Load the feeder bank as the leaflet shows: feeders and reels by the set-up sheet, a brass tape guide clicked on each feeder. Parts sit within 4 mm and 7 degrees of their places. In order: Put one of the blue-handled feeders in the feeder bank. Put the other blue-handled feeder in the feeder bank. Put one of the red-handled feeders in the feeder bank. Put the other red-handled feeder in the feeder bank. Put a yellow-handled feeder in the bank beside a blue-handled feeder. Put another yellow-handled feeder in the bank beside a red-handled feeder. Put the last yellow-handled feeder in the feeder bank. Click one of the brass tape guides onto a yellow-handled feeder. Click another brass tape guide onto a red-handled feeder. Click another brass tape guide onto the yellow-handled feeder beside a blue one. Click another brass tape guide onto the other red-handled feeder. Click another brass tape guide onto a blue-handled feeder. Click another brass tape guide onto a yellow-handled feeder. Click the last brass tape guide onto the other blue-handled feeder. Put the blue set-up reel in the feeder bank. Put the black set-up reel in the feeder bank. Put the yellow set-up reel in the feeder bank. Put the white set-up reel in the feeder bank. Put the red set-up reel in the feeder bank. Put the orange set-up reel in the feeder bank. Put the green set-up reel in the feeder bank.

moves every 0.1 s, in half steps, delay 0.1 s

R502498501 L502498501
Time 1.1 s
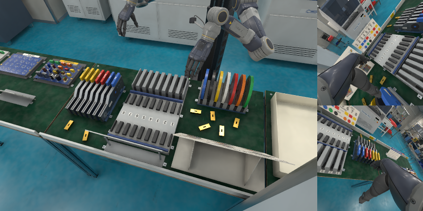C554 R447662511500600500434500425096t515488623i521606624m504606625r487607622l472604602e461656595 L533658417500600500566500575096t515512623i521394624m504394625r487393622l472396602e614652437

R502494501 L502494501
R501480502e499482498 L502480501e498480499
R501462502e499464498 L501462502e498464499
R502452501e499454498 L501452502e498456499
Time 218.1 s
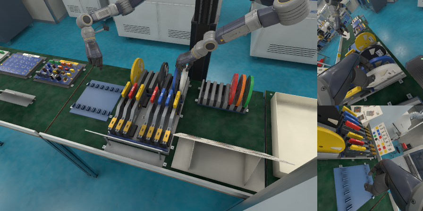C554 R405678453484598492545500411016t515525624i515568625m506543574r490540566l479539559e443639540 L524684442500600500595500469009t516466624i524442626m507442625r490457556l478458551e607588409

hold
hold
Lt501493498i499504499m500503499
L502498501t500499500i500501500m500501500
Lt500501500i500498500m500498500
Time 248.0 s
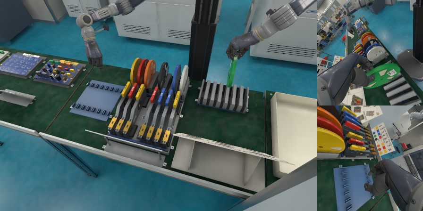C554 R405678453484598492545500411016t515525624i515568625m506543574r490540566l479539559e442638540 L578649424501600500595499469009t515465624i523440625m506441625r490459557l478459552e668585452

L408462533e457506429
L408462533e447520422
L409462532e436518421
L409464532501500502500e428510424
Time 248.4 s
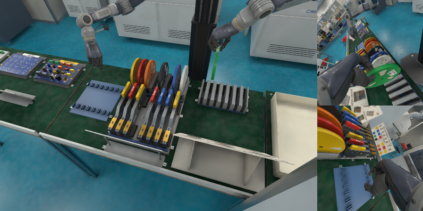C554 R405678453484598492545500411016t515525624i515568625m506543574r490540566l479539559e442638540 L558641431501600500595499469009t515465624i523441625m506441625r490457556l478458551e659585437

L409464532e414508426
L408468533e408500432
L406474533
L404480534
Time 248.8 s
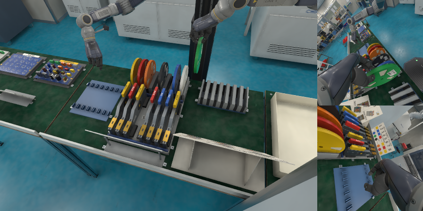C554 R405678453484598492545500411016t515525624i515568625m506543574r490540566l479539559e442638540 L537634438501600500595500469009t515465624i523441625m506441625r490457556l478458551e641586421

L404488534e391468465
L406498533e390472475
L409512532e394484482
L425536527e408506486
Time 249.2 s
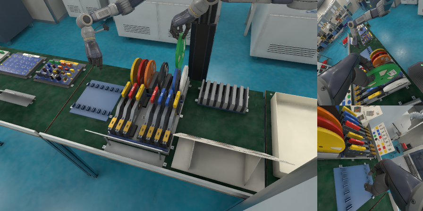C554 R405678453484598492545500411016t515525624i515568625m506543574r490540566l479539559e442638540 L515633445501600500595499469009t515465624i523441625m506441625r490457556l478458551e617579412

L443560520e426516491
L469584509e451530492
L490598503e472542492
L502600501e481544493
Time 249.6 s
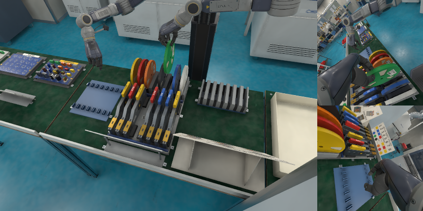C554 R404678453484598492545500411016t515525624i515568625m506543574r490540566l479539559e442638540 L504648449501600500595500469009t515465624i523441625m506441625r490457556l478458551e600582410

L506592500
L506574500
L505556503
L503530503
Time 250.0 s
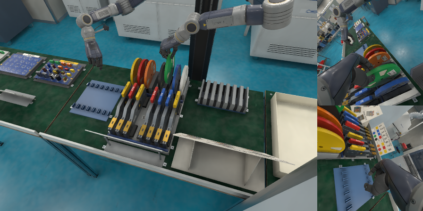C554 R405678453484598492545500411016t515525624i515568625m506543574r490540566l479539559e442639540 L504666449500600500595500469009t515465624i523441625m506441625r490457556l478458551e597591409

L502508501
hold
L504498501
hold
hold
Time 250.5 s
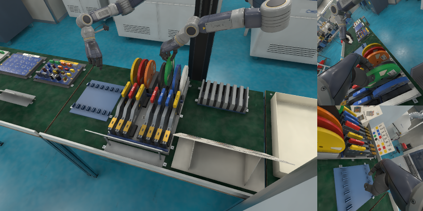C554 R405678453484598492545500411016t515525624i515568625m506543574r490540566l479539559e442639540 L504669449500600500595500469009t515465624i523441625m506441625r490457556l478458551e596594409

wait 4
L504498501
hold
hold
hold
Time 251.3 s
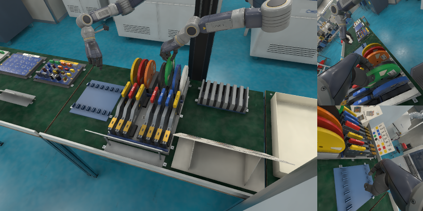C554 R405678453484598492545500411016t515525624i515568625m506543574r490540566l479539559e442639540 L504669448500600500595500469009t515465624i523441625m506441625r490457556l478458551e597594409

L499502504
L497506505
L499512504
L501518502e490508501
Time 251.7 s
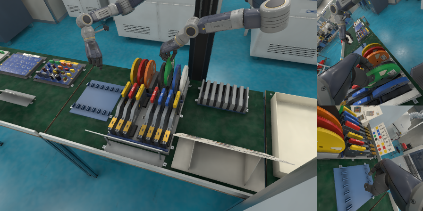C554 R405678453484598492545500411016t515525624i515568625m506543574r490540566l479539559e442639540 L503670449500600500595500469009t515465624i523441625m506441625r490457556l478458551e596594409

L502532501e488514502
L507542502e490524501
L507544502e495526497
L508540500
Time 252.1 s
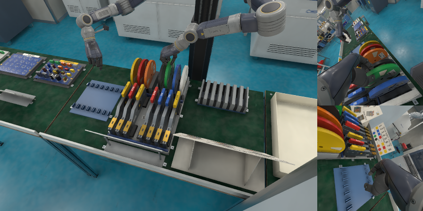C554 R405678453484598492545500411016t515525624i515568625m506543574r490540566l479539559e442639540 L504677449500600500595500469009t515465624i523441625m506441625r490457556l478458551e594597409

L507534502
L504524501
L502514501
hold
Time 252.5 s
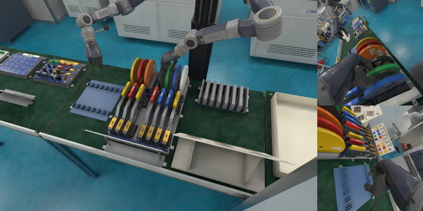C554 R405678453484598492545500411016t515525624i515568625m506543574r490540566l479539559e442639540 L504684449500600500595500469009t515465624i523441625m506441625r490457556l478458551e594602409

hold
Lt500491497i500505498m500505498
L502498501t500497499i500502499m500502499
Lt500501500i500499500m500499500
L502494501t500502500i499497500m500498500
L502482501t500503500i500496500m500496500
L502468501i500497500
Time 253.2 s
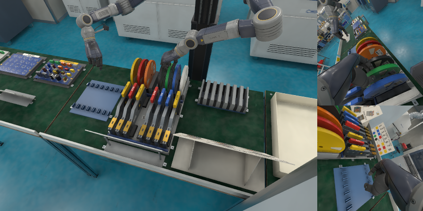C554 R405678453484598492545500411016t515525624i515568625m506543574r490540566l479539559e442639540 L504684449500600500595500469013t515467624i523439625m506439625r490457556l478458551e594602409

Re501500498 L502452501t500502500r500501502l500501501e504468499
L502444501r500502504l500502504e502464501
L503462503r500501503l501503504
Lr500501506l501501505
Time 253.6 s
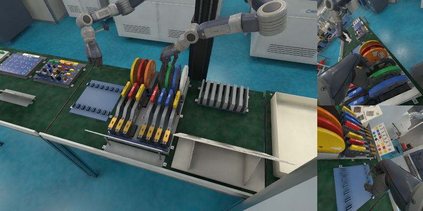C554 R405678453484598492545500411016t515525624i515568625m506543574r490540566l479539559e443639540 L504675449500600500595500469018t514470624i523436625m506436625r490458558l478459552e595596409

Lt501501500
Lr500500504l500500503
Rt501495500i500505500 L504498501t500505500i501495500m500495500r500500502
Rt501486500i500513500 L515492502t500513500i501487500m500487500r500500502l500500502
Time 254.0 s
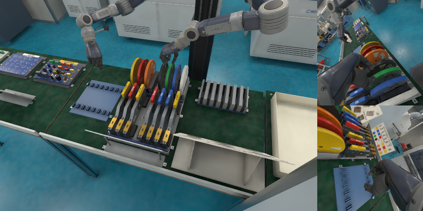C554 R405678453484598492545500411016t515525624i515568625m506543574r490540566l479539559e442639540 L504673449500600500595500469019t515470624i523436625m506436625r490459564l479460557e595595409

Rt500485500i500515500 L529482499t500519500i500481500m500481500
L546472499i500485500r500501501
L560464498e557468503
L570458497
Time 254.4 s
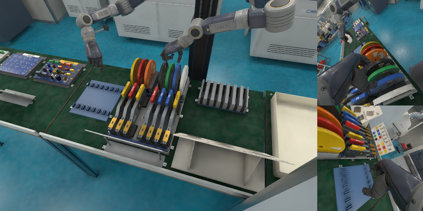C554 R404678453484598492545500411038t515511624i515583625m506543574r490540566l479539559e442639540 L510670448500600500595500469054t515487624i524418625m506418625r490459566l478461559e602593408

L577454497
L579454497
L576456495e586478528
L562464498e573482528
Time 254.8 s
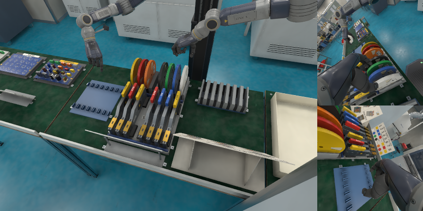C554 R405678453484598492545500411040t515509624i515584625m506543574r490540566l479539559e443638540 L525660447499600500595501469059t515490624i524416625m506416625r490460566l478461559e620586411

L544474501e551490522
L523486501
hold
hold
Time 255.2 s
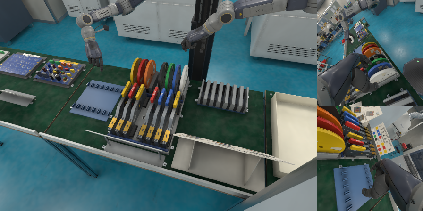C554 R405678453484598492545500411040t515509624i515584625m506543574r490540566l479539559e443638540 L535654447500600500595500469059t515491624i524416625m506416625r490460566l478461559e632583416

hold
hold
hold
R505496503
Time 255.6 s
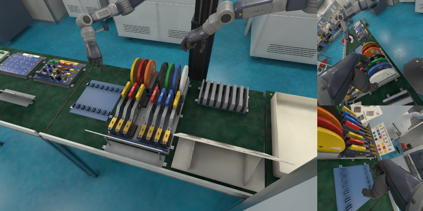C554 R405678453484598492545500411040t515509624i515584625m506543574r490540566l479539559e443638540 L535655446500600500595500469059t515491624i524416625m506416625r490460566l478461559e632583416

R505496503
R505496503
hold
hold
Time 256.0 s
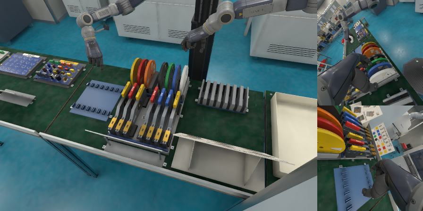C554 R405678453484598492545500411040t515509624i515584625m506543574r490540566l479539559e443639540 L535655447500600500595500469059t515491624i524416625m506416625r490460566l478461559e632583416

hold
hold
hold
hold
